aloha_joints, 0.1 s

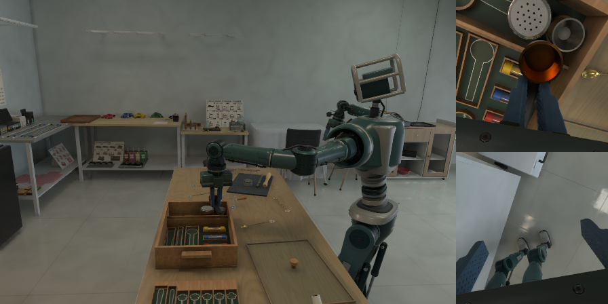R joints 100 89 -82 120 -82 92 -136, 372 -376 1164, 21 11 -97, -19 -97 -15, 110. L joints 71 89 -68 68 -91 93 -56, 348 666 1083, 1 0 -100, -57 -82 0, 13. Torso joints 501. Base. Camera -416 1499 1577, 63 -74 -25, -76 -65 2
[1.243, 1.558, -1.184, 1.187, -1.592, 1.616, -0.979, 0.12, 1.746, 1.552, -1.433, 2.100, -1.426, 1.599, -2.372, 1.00, 0.501, 0.000, 0.000, 0.000]

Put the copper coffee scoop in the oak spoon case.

[1.247, 1.528, -1.159, 0.965, -1.626, 1.627, -1.127, 0.00, 1.746, 1.551, -1.433, 2.099, -1.426, 1.599, -2.372, 1.00, 0.501, 0.000, 0.000, 0.000]
